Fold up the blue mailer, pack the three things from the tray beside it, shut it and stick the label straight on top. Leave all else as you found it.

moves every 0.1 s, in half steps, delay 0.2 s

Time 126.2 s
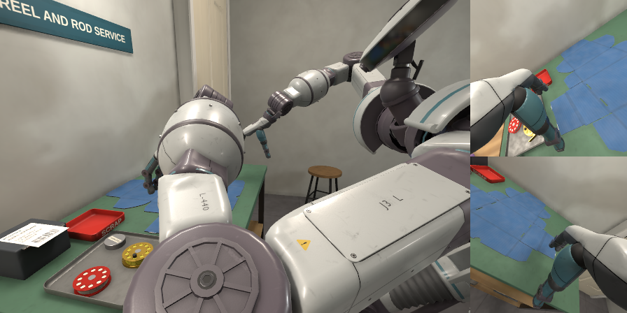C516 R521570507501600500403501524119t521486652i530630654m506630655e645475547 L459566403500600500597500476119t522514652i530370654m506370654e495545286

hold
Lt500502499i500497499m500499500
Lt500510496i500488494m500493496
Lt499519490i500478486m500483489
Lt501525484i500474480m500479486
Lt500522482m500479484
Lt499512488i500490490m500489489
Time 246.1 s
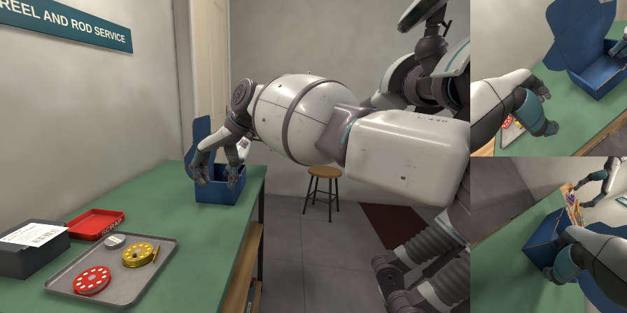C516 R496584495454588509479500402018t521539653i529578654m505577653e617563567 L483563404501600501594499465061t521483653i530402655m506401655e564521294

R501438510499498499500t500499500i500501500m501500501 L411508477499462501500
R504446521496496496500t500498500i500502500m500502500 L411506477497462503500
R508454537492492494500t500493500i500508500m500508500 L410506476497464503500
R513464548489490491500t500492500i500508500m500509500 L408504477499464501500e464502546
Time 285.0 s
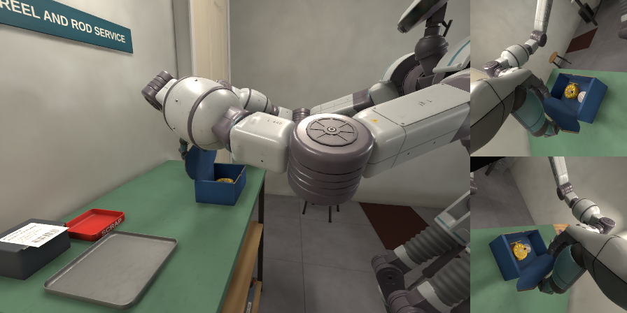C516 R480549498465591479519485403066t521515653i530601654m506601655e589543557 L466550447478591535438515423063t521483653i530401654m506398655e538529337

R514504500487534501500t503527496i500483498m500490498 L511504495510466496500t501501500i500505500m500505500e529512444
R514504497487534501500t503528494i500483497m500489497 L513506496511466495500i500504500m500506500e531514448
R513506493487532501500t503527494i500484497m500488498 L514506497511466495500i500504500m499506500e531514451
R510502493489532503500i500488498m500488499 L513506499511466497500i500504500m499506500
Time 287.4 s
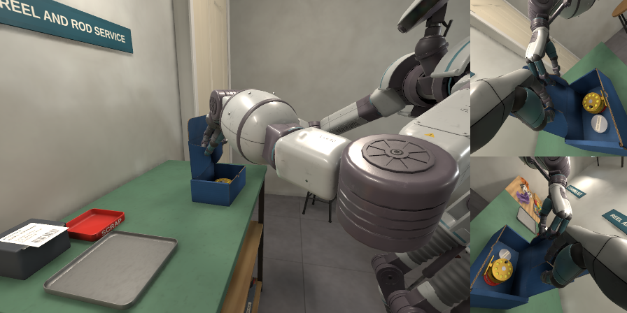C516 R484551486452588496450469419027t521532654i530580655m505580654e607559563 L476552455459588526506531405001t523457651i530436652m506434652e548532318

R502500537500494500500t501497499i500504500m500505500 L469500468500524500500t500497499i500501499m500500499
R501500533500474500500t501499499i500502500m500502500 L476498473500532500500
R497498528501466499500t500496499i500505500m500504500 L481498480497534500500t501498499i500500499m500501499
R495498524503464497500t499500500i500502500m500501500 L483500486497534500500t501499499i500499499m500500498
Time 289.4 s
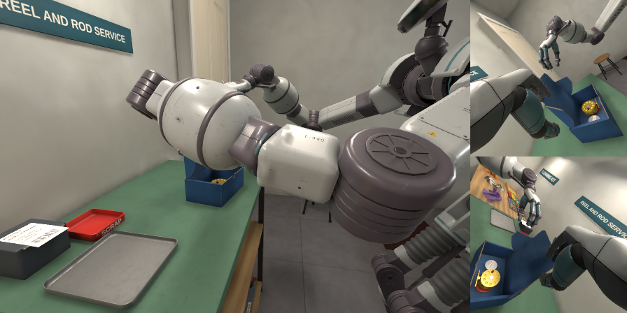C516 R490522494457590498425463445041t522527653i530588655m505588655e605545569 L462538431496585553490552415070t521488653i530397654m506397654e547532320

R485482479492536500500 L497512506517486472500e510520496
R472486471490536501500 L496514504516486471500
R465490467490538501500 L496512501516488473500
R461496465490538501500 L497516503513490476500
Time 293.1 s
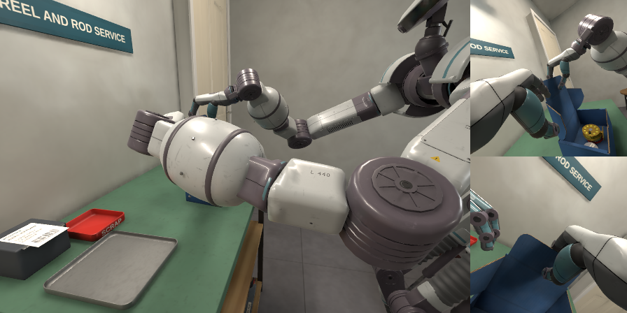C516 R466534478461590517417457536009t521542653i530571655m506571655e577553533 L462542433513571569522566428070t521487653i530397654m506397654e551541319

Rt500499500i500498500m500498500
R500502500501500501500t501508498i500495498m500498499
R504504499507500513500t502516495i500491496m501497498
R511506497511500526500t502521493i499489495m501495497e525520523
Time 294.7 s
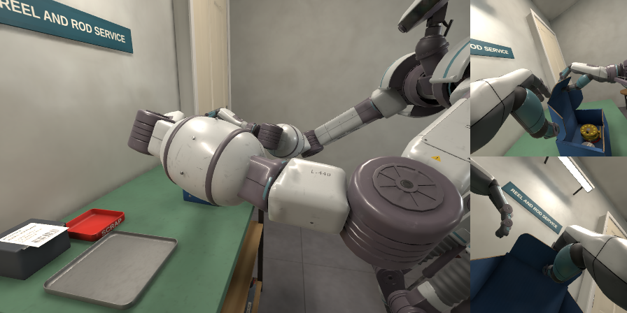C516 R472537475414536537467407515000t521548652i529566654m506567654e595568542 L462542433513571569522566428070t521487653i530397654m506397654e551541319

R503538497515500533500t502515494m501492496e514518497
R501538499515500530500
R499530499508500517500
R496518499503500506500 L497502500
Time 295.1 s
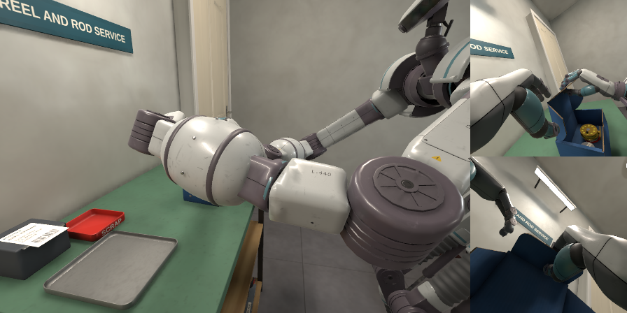C516 R474541475409510539491400504000t521549652i530567655m505568654e598572542 L462542433513571569522566428070t521487653i530397654m506397654e551541319

hold
hold
R493518501499498496500
R487528504497496494500
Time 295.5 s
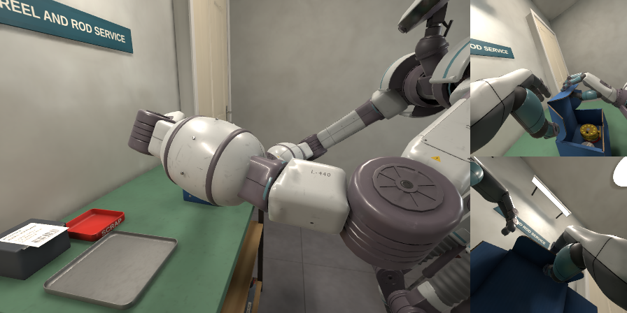C516 R474542475408506539495400503000t521549652i530567654m506567654e599572542 L462542433513571569522566428070t521487653i530397654m506397654e551541319

R484532507
R481530507499498496500
R484526504
Rt502515494m501491496
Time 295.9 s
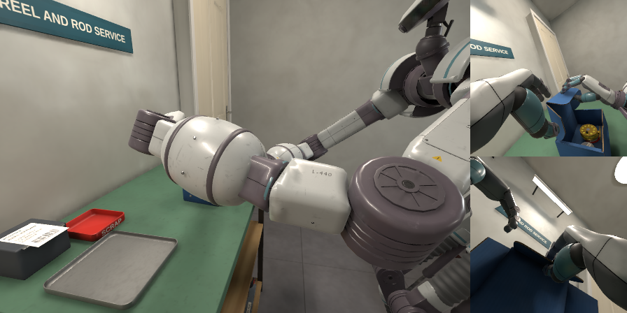C516 R472544475408507537494400503000t522549652i530569655m505569655e599573542 L462542433513571569522566428070t521487653i530397654m506397654e551541319

hold
hold
R496526499t501507497i500491497m500495498
R499530496t500499500i500499500m500499500
R502532493499500493500i500499499m500499499
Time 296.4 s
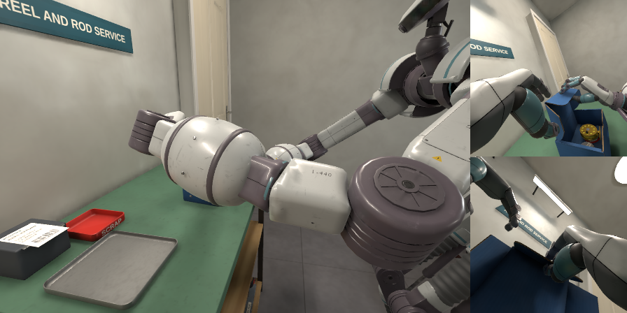C516 R472545476408506537494400503000t522550651i530570655m506570655e599573542 L462542433513571569522566428070t521487653i530397654m506397654e551541319

R502530493i500496499
R502528493t500499500i500494498m500494497
R503528492e503504497
R503528492497500494500t500496500i500494497m501493496
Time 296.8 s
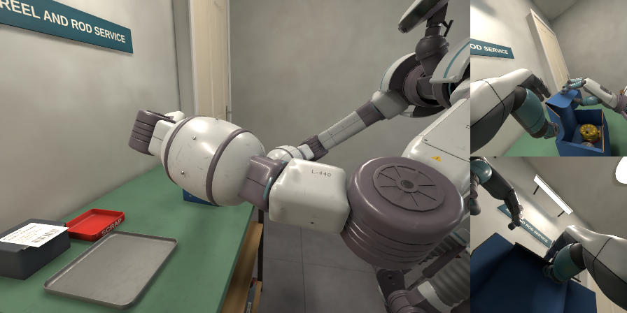C516 R473548475408507538493400503012t522547652i530579658m505580658e600574541 L462542433513571569522566428070t521487653i530397654m506397654e551541319

R502528493t500490501i499498496m502495495
R497526494t500486501m502495494
R496516499i500499496m501496495
Rt500496501i500500498
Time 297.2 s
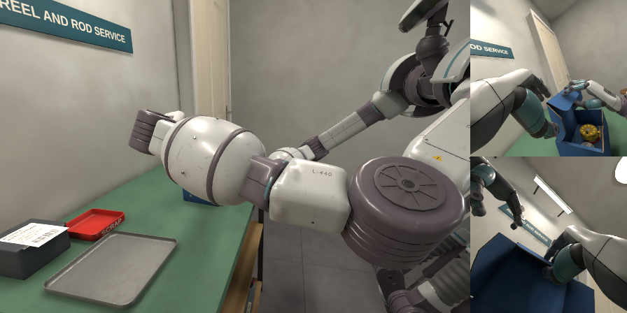C516 R475552473408509538492400503019t522541652i530579655m506581656e601575540 L462542433513571569522566428070t521487653i530397654m506397654e551541319

Rt500502501
Rt500503500
Ri500500501m500496499
hold
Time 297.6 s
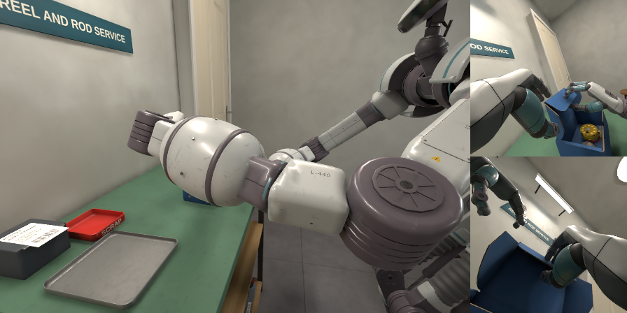C516 R475552473408509538491400504026t522534654i529580652m506581653e601575540 L462542433513571569522566428070t521487653i530397654m506397654e551541319

R499502501500500497500t499497500i500503501m500499500
R501486501497500491500
R504470501495500489500t500496500i501505501m500501500
R506466503495500489500t500496500i500504501m500503500
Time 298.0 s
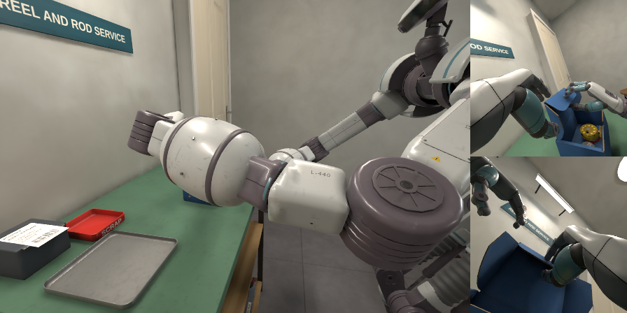C516 R475552473408511538490401504026t522534653i530581654m506581653e601575541 L462542433513571569522566428070t521487653i530397654m506397654e551541319

R504472501495500489500t500498500e494488508
R503476500495500489500t500496500i500504500m500506500
R509476497495500489500i500503500m500506500
R538470485492500480500m500505501
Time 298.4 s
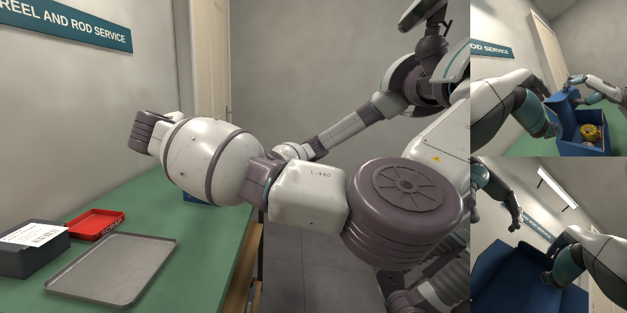C516 R476546473409520537481402507034t521531653i530586655m506585654e600573542 L462542433513571569522566428070t521487653i530397654m506397654e551541319

R567466474488500470500t500498500m500502501e501502499
R568466484486496469500t500495500i500504500m500503501e503494509
R552470505488492467500t500492500i500507500m500506500e508486526
R529478533489486469500e518474547
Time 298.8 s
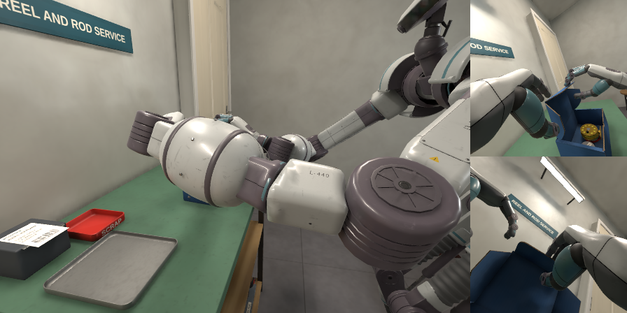C516 R486540469414538534464408514041t521528653i530589655m506590654e601573544 L462542433513571569522566428070t521487653i530397654m506397654e551541319

R512484550489482472500e526460567
R506486558489480472500e531452575
R508484557489478472500e533446577
R509484555488478470500e534442576
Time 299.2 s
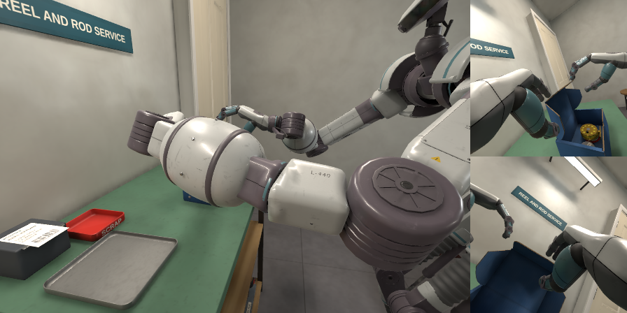C516 R492537476422559521443419516055t521520653i530595655m506596654e606565556 L462542433513571569522566428070t521487653i530397654m506397654e551541319

R506482555488478470500e536436571
R506484555489478472500e537434567
R505486557489478472500e537432564
R505488557488478470500
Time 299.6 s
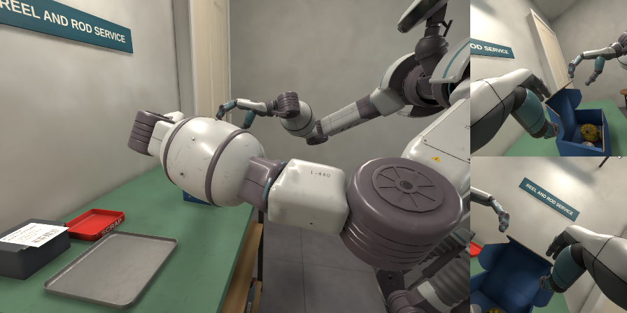C516 R494534487435576504425435510055t521520653i530596655m506596654e613552572 L462542433513571569522566428070t521487653i530397654m506397654e551540319

R505484557488478470500
R502488554488478473500
R499492551488478479500t500499500i500501500m500501500
R491502542489474488500t500495500i500505500m500504500
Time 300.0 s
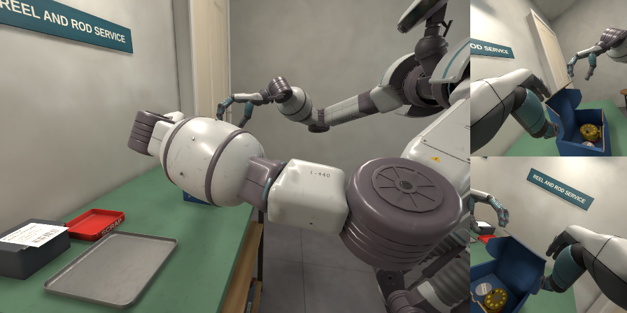C516 R497531498453588488412453501055t521520653i530596655m506596654e620538582 L462542433513571569522566428070t521487653i530397654m506397654e551541319

R482512534487470501500t500493500i500507500m500507500
R477522525487468510500
R474524522486468514500 L497500500500502500500
R474526522487470515500 L487500504500504500500
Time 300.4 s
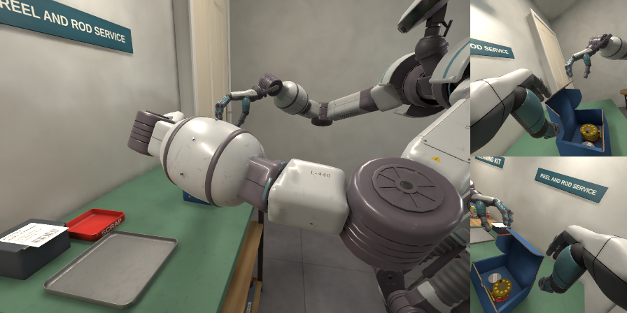C516 R495532505462588472411457485065t521515653i530601655m506601654e627535587 L462542433513571569522566428070t521487653i530397654m506397654e551541319

R473528524487470515500i500501500 L476500507500506500500
R471526522486470514500 L470500509500506500500
R471526522486470514500 L470500509500506500500
R471528519488468514500 L472500508500506500500
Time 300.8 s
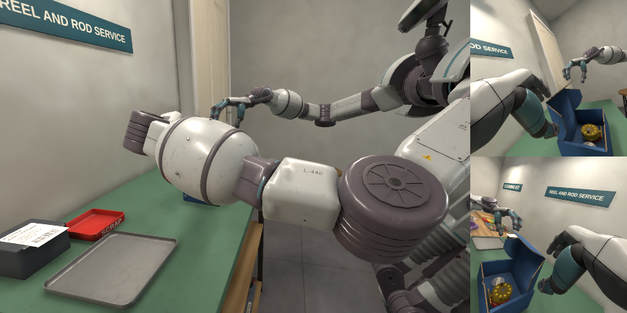C516 R489536509461580455422446470069t521513653i530603655m506603654e629539586 L459542433515571569520566427070t521487653i530397654m506397654e547540325

R474524517488470514500 L473500507499506499500e477482536
R486514508491482508500 L482500504
R496506501497494503500
hold
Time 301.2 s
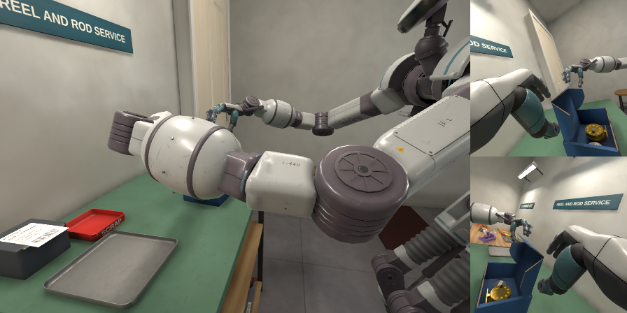C516 R484541512465572439436435460070t521513653i530603655m506603654e623551578 L453542435518571568517566426070t521487653i530397654m506397654e542537332

hold
hold
hold
R500500503 L499502501
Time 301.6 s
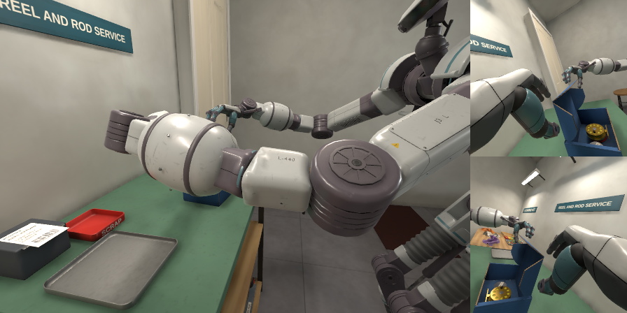C516 R484541512466571439437434459070t521513653i530603655m506603654e623551578 L453541435518571568517565426070t521487653i530397654m506397654e542537332

L499500501
L500500503
R500500500
hold
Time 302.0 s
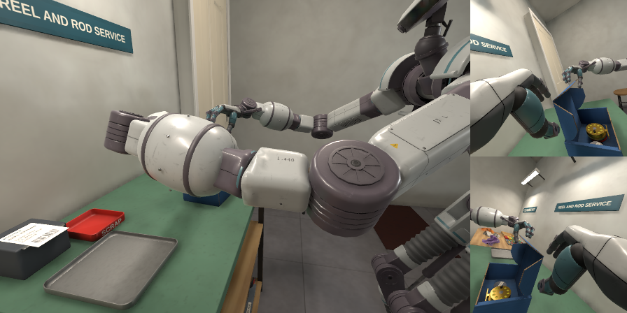C516 R484541513466571439436434459070t521513653i530603655m506603654e623551578 L452542436518571568517565426070t521487653i530397654m506397654e542537333

hold
R488506470499500501500 L512508527501500501500
R477512439 L526514556
R473514429 L527516566e503518511
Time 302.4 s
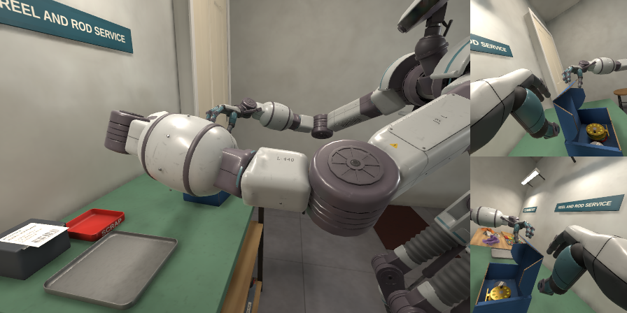C516 R483541511465571439437434460070t521513653i530603655m506603654e622552577 L453542438518571568517566427070t521487653i530397654m506397654e542538333

R473506437 L523508561e498508510
R476502443501500499500 L523502556499500499500e496502513
R478502449506500494500 L520500550493500498500e494496514
R484504463510500487500 L512504538484500498500e487478513
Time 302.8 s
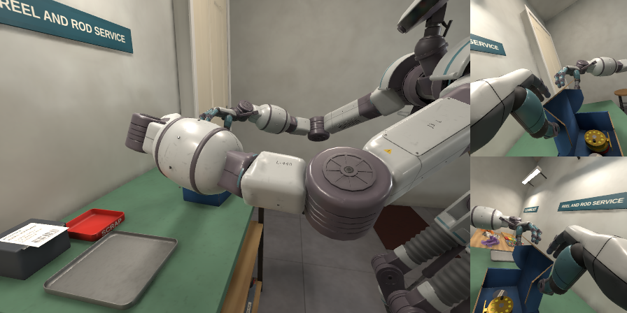C516 R477543496466571439436435459070t521513653i530603655m506603654e614553572 L459545451518572567517565426070t521487653i530397654m506397654e542541336

R489512480512498480500 L507512524479502495500
R507514490506490492500 L514514503492510497500
R526518489497480506500 L527518491507520502500
R533524485493474510500t501501500e509538486 L533522485511524503500
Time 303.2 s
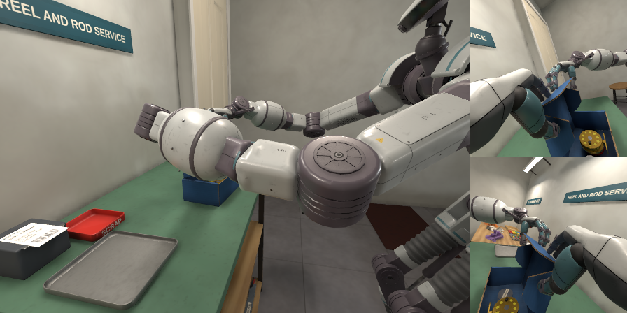C516 R476545491475578442433443453071t521512653i530604654m506603654e608548571 L462546456522577559515557419071t521488653i530396654m506397654e540537339

R533524482494474508500i500498500e503532483 L533522488508526503500t500499501
R530526482498474507500i500497500e498528480 L531524489506528503500t500498501i500502501
R530528482500472506500e493522479 L531528489506528503500
R529534484501472507500 L531532489506528506500t501498500
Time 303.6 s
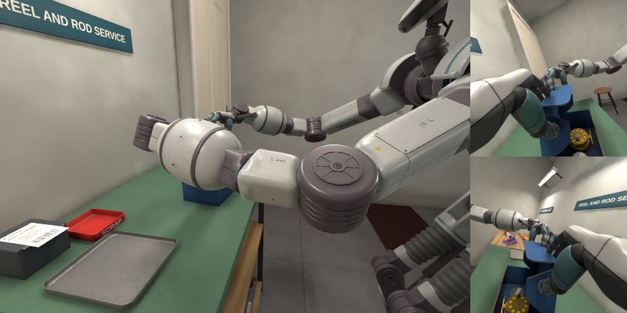C516 R484548488480574435447436444072t521512653i530605654m506603654e610555567 L469550453531574560499563423072t521488654i530396654m506397654e540541341

R526536483503474509500t501501501i499496501 L530532491506526509500t501498500i499503500m500501500
R524536485506476509500t501502501 L527534493504524510500t501495499i499505499m500502500
R521536485506478509500 L524534493501522510500i499504499
R513526490506486506500t500501500i499498500 L513522496500514506500t500494500i499504500m500502500
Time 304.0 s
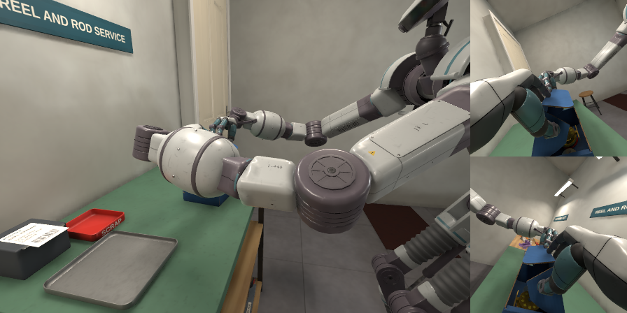C516 R491554485487573433463434435072t522512654i530605655m506603654e608559563 L477556451537573557480566428070t521487654i530397655m506397654e541545345

Rt500505500i499498500m500498500 L504510499t500494500i500504500m500503500
Rt500506499 Lm500503500
L500502500499500501500t500497500
Ri500496500m500498500
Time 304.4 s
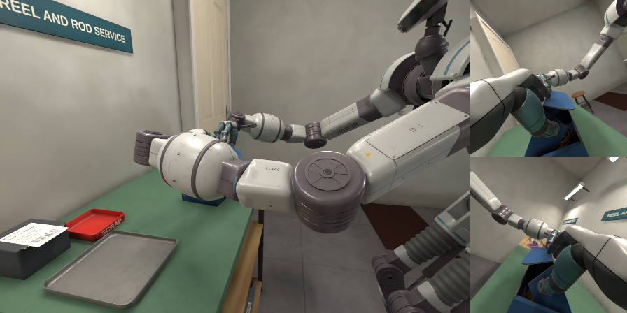C516 R492557484489574434470434431069t522513654i530604655m506602654e608560562 L479558450539574555474566429064t521483653i530400655m505399654e540545346

Rt500504500i500495500m500498500 Lt500499500
Ri500495499m500497500 Li499501500
Rt499503500m500498500 Lt499500500
Rt499501500i499497500m500499500
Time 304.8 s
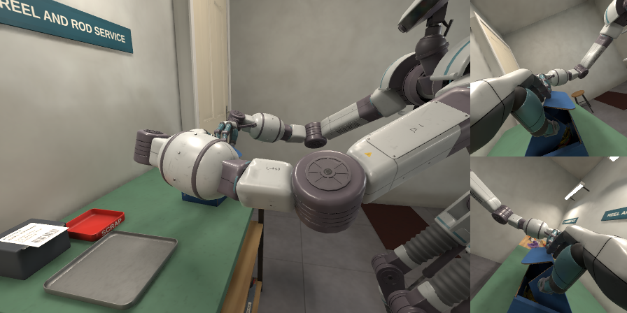C516 R492557484489574434469434431065t522516653i530603655m506600654e608560562 L479558450538574555474566429063t522483653i530400655m505399654e540545346

Rt499500500i499498500
Li500501500
R500496503501502499500t499499500i500499500m500501500
R508472517503512494500
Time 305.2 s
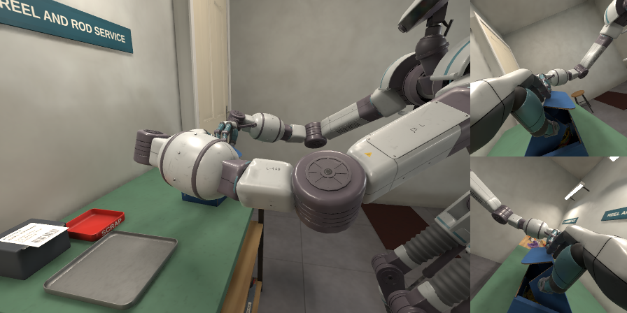C516 R493557484489574434469434431066t521515653i530603655m506600654e608560562 L479558450538574555474566429064t521484653i530400655m505400654e540545346

R514448529507524490500e536462554
R512440521509530489500t500498500i500501500m500503500e536448560 Le499494496
R508448506509532486500
R504458496509532486500
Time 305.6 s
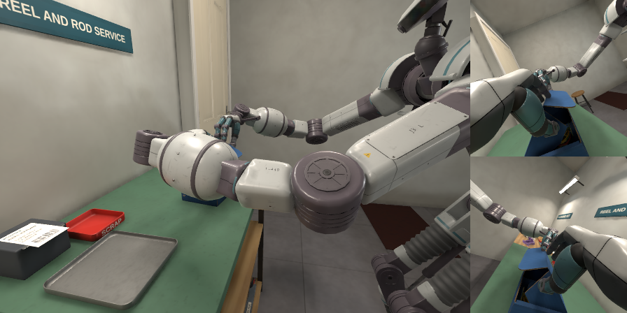C516 R494548488485578440455440434067t521514653i530602655m506601654e613553571 L478558450539574555474566429064t521485653i530399655m505400654e540545346

R504468493510532487500 Lt500499500
R503482489509532489500
R499494484509532489500
R497500483509532486500
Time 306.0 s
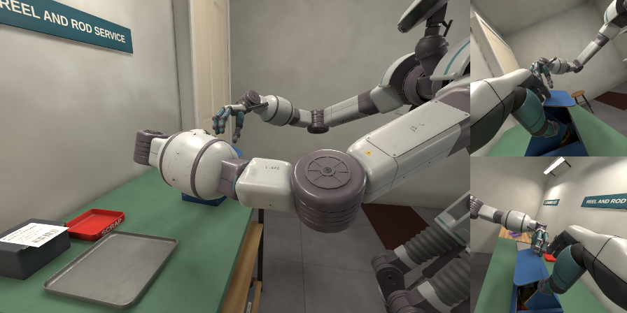C516 R495542487480584450434451443070t521513653i530603655m506603654e617542579 L478558450539574555474566429065t521485653i530399655m505400654e540544346

R497500483509532486500
R497500483510532487500e489470505
R497500483510532487500e477474497
R495498483510532487500
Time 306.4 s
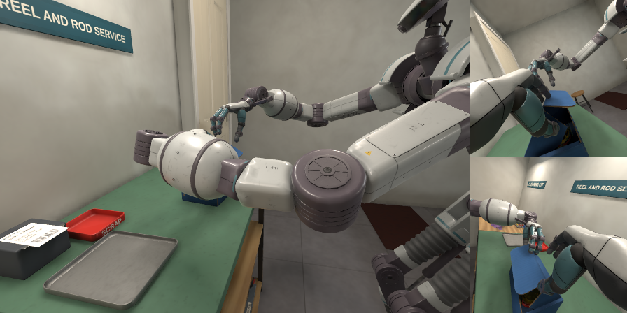C516 R494542483478590461417462458070t521513653i530603655m506603654e615534581 L478558450538574555474566429065t521485653i530399655m505400654e540544346

R495500483509532486500
R495500483509534486500
R495500483510534487500t501500500
R495502480512532486500
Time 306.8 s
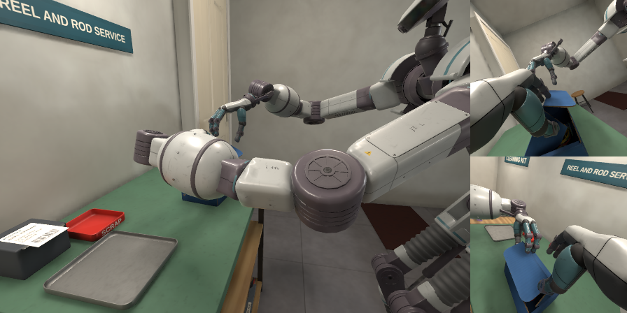C516 R493542481480594473406473479070t521513653i530603655m506603654e608532578 L478558450538574555474566429065t521485653i530399655m505400654e540544346

R495504483512532486500
R495502483512532486500e445480464
R495502483510532485500e443478461
R493500481510532485500e441480457
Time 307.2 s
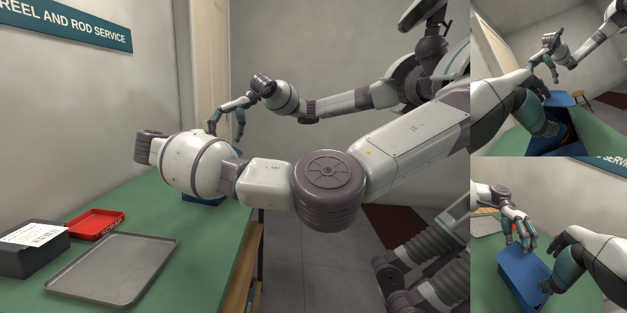C516 R493543478484597484401484501070t522513653i530603655m506603654e598529571 L478558450538574555474566429065t521485653i530399655m505400654e540544346

R493502481512532486500e441482451
R493502481512532486500e443482447
R495506483512532486500e446480447
R496514484510526487500
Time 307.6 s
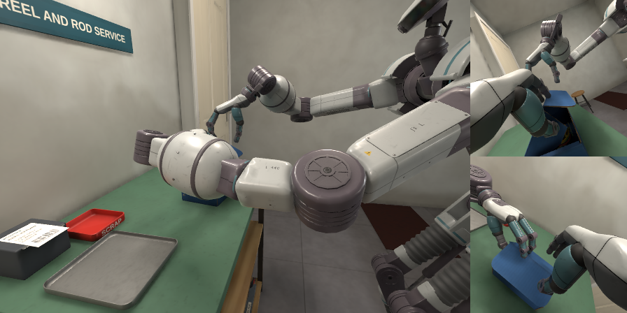C516 R491543474491599494403493524070t522513653i530603655m506603654e586526561 L478558450538574555474566429065t521485653i530399655m505400654e540544346

R493524487507520490500
R493542493504510493500
R496554496503504497500t500502500i500498500m500498500
R504544496504500507500t500501500i500499500m500499500
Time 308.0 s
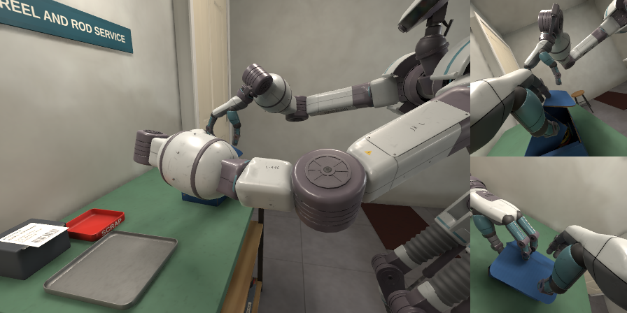C516 R490548472498600500408498539070t522513653i530603655m506603654e579526553 L478558450538574555474566429065t521485653i530399655m505400654e540544346

R510530493507498516500t500508500i500495500m500498500 L497496494i500501500m500501500
R511524495510500521500t500501500i500499500e513514510 L488480470497496500500t500499500m500501500
R511524495511500526500t500504500i500496500m500495500e514514512 L478464446494492503500t500501500i500499500m500499500
R511524495512500530500t499503500i500499500m500495500e515516513 L477468439487484507500m500498500
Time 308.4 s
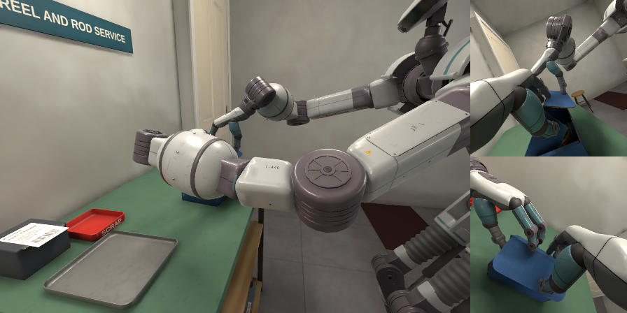C516 R491556471488599505409487539063t522517653i530600655m506602654e581530554 L477557447538575554475565428064t521485653i530400655m505401654e540543344

R510522496512500530500m500495500 L481484443480478508500t500505500i500495500m500494500
R506520497512500530500t500504500i500501500m500501500 L485492447479474510500t500508500i500492500m500492500
R501518499514500531500t500504500 L484490449479474510500
R501518499515500530500t500504500 L483492447480474508500e522466434
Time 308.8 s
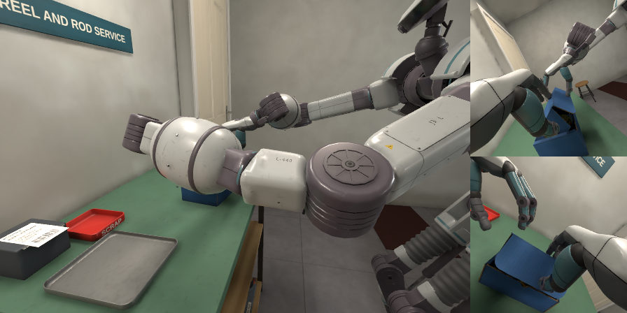C516 R492560471466593514414464537059t521519653i530599655m506598655e584534556 L472553434525583549483554417073t521488653i530395655m505395654e543537330

R500516500514500531500t501504500i500495500m500497500 L481492449481474510500
R500516500514498531500e510514502 L481492449480474511500
R499516501514498529500t501503499i500495499m500495499e506512500 L485494456480478508500
R499510501508500517500t500504499i500496499m500496499 L491494473489486505500
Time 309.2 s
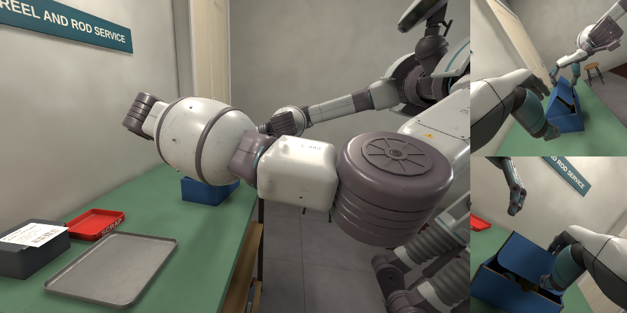C516 R492562471446581523425441532053t521524653i530597655m506598655e586538557 L468551423511592539497539408081t521493653i530391655m505392654e548530317

Ri500496500m500496500
Rm500497500
hold
Rt500504500
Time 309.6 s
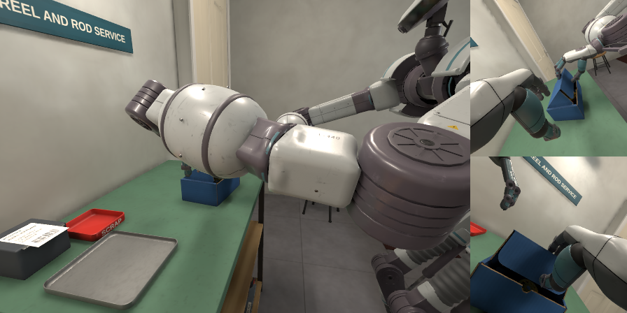C516 R491563471440576525430435529049t521525653i530595655m506595654e587539556 L467551419506594534502534406081t521493653i530391655m505392654e550528313

R497504500500500500500m500497500
Rt500504500i500497500 L500500500
Rt500504500
Ri500497499
hold
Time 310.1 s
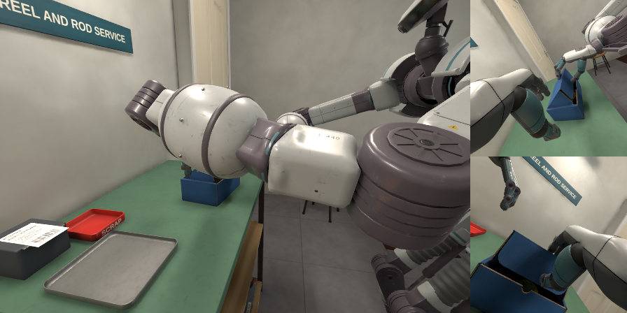C516 R491563471440576525430434529048t521526653i530594655m506594655e587539556 L467550419506594534502534406081t521493653i530391655m505392654e550528313

hold
hold
R506516500 L486504480497484500500t500498500i499502500m500502500
R511530500500500497500 L472506463496470501500t500495500i499506500m500506500
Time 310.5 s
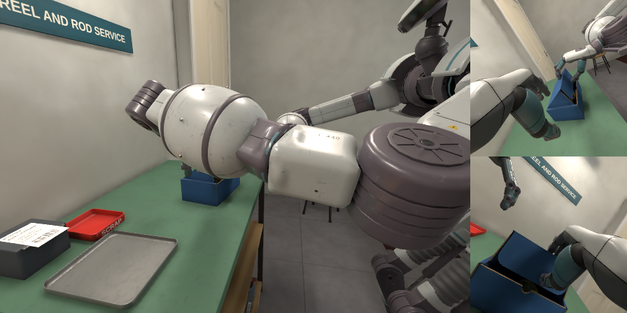C516 R491563471440576525430435529047t521526653i530593654m506593655e587539556 L467551419506594534502534406081t521493653i530391655m505392654e550528313

R510526496496500490500t500504499i500497500m500497499 L468506453496464501500t500491500i500509500m500509500
R504512490492500483500t500503499e494498494 L467506454497464503500t500489500i500511500m500511500e529484458
R502506487490500479500t500501500i500499500m500499500e489490491 L465506456497464503500t500490500i500511500m500511500e528480459
R503506486491500476500t500498501i500501500m500501501 L465506458497464503500t500490500i500511500m500511500
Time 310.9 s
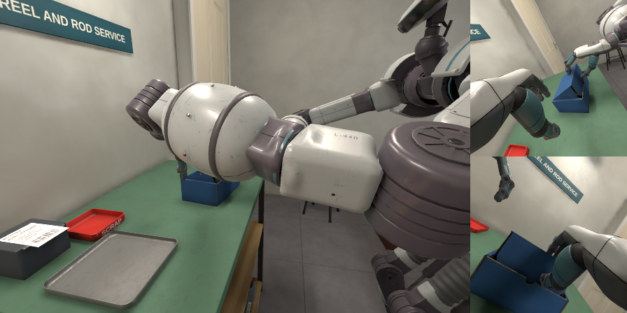C516 R493567470443579524427438531044t521528653i530592654m506593654e587540556 L461552411499595532522532408068t521487653i530398655m505399654e555526305

R509512489489500472500t500497501i500502500m500502501 L467508457496464501500t500491500i500511500m500511500
R511518492486500469500t500499500i500500499m500501500 L468508456496464501500t500491500i500505500m500505500
R510526496485500467500t500499500i500500499e499504496 L465506456496462504500t500497500i500505500m500504500
R507532496488500470500t500497500i500502500m500500499e497502497 L467508457496464504500t500496500i500503500
